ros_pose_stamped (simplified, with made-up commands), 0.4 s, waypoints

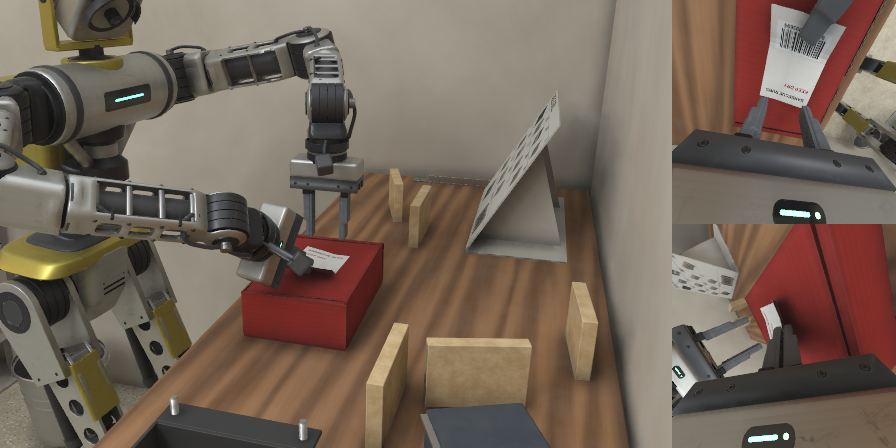R 481 -76 97, 14 80 -58, -10 -58 -81, 2. L 478 19 121, 0 0 -100, -99 -14 0, 44. Base. Camera 913 -946 515, -37 86 -34, 92 40 0
right_pose: {position: {x: 0.4807, y: -0.0764, z: 0.0972}, orientation: {x: -0.886, y: 0.077, z: -0.042, w: 0.454}}
right_gripper: {position: 0.0021}
left_pose: {position: {x: 0.4776, y: 0.0190, z: 0.1207}, orientation: {x: 0.756, y: -0.654, z: 0.000, w: 0.003}}
left_gripper: {position: 0.0444}
base: {forward: 0.0000, left: 0.0000, turn_left: 0.000}

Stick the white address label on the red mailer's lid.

right_pose: {position: {x: 0.4817, y: -0.0720, z: 0.1028}, orientation: {x: -0.887, y: 0.078, z: -0.042, w: 0.454}}
right_gripper: {position: 0.0142}
left_pose: {position: {x: 0.4780, y: 0.0164, z: 0.0841}, orientation: {x: 0.753, y: -0.658, z: 0.001, w: 0.002}}
base: {forward: 0.0000, left: 0.0001, turn_left: 0.000}
